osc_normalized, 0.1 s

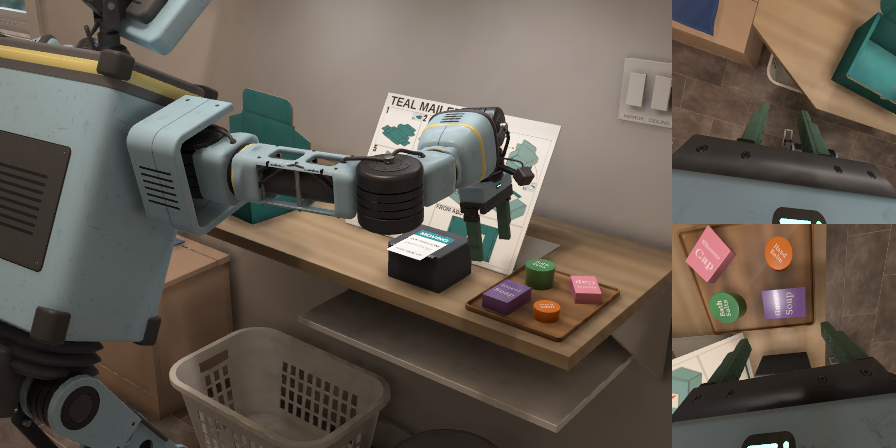R 405 -602 112, 1 -15 -99, -100 0 -1, 98. L 394 319 159, 35 -1 -94, 0 -100 1, 41. Base. Camera -896 -1200 738, 75 54 -38, 58 -82 -2

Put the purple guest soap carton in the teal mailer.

[-0.009, -0.058, -0.034, -0.001, 0.004, -0.066, -0.78, 0.000, 0.000, 0.000, 0.000, 0.000, 0.000, 0.26, 0.000, 0.000, 0.000]
